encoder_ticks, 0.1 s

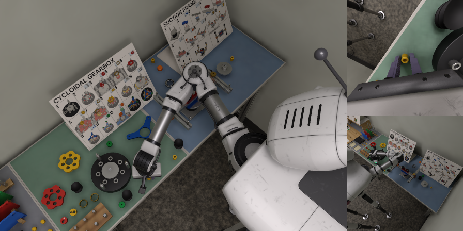R joints 24 97 -105 132 -95 74 148, 506 226 20, 0 0 -100, 63 77 0, 25. Torso joints 681. Base. Camera 218 385 1227, 31 -33 -89, -71 -71 1
2316,3155,848,3553,968,2886,3728,25,681,0,0,2048

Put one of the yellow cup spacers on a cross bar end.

2316,3155,848,3553,968,2886,3728,0,681,0,0,2048
